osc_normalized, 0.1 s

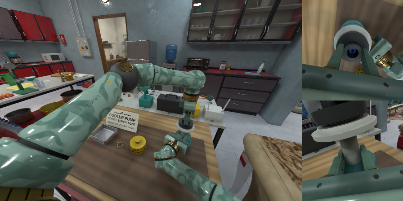R 623 136 95, 99 -11 -5, -11 -99 0, 33. L 618 136 194, 0 -1 -100, -96 -26 0, 39. Base. Head 35 28. Camera 171 52 529, 73 50 -47, 57 -82 0

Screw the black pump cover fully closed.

[0.000, 0.000, 0.000, 0.000, 0.000, 0.000, 0.58, 0.000, 0.000, 0.000, -0.002, 0.003, -0.002, 1.00, 0.000, 0.000, 0.000, 0.000, 0.000]
